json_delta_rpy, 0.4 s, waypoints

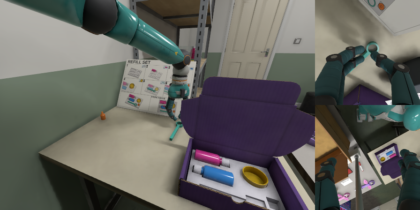R 230 -191 470, 2 19 -98, -1 98 19, 126, tips 0 -75 146, 12 74 147, -12 74 147. L 581 363 54, 0 -1 -100, 87 -49 0, 12, tips 0 15 146, 12 -14 147, -12 -14 147. Base. Head 46 24. Camera 172 66 325, 64 66 -40, 72 -70 0

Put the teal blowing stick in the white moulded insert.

{"right": {"position": {"x": 0.0, "y": -0.1, "z": 0.4}, "index": {"index_x": 0.0, "index_y": -0.1, "index_z": 0.0}, "middle": {"middle_x": 0.0, "middle_y": -0.1, "middle_z": 0.0}}, "left": {"position": {"x": 1.6, "y": -0.4, "z": -37.8}, "rotation": {"roll": 0.4, "pitch": -0.3, "yaw": -0.5}, "thumb": {"thumb_x": 0.0, "thumb_y": 0.1, "thumb_z": 0.0}, "index": {"index_x": 0.0, "index_y": -0.1, "index_z": 0.0}, "middle": {"middle_x": 0.0, "middle_y": -0.1, "middle_z": 0.0}}}
